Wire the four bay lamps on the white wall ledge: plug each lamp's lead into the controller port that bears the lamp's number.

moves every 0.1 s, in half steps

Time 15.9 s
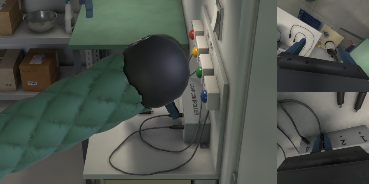C531 R525690526545589499502500600011e503589411 L456634595500600500471500596110e334568626

hold
hold
hold
R498496497
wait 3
R498496497500500500519
hold
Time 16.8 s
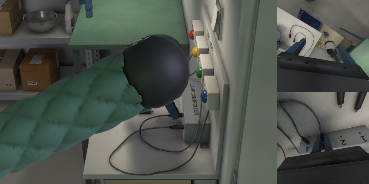C531 R525690526545589499502500600012e503589411 L456634595500600500471500596110e333568626

hold
R499498498
hold
R491488501
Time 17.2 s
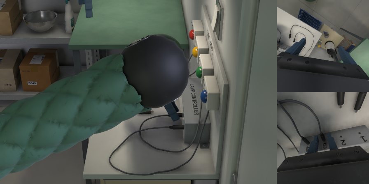C531 R525690526545590499502500600030e503589411 L456634595500600500471500596110e334568626

R478470504
R459460515501496502500
R439462532500492503500
R427478543500490503500
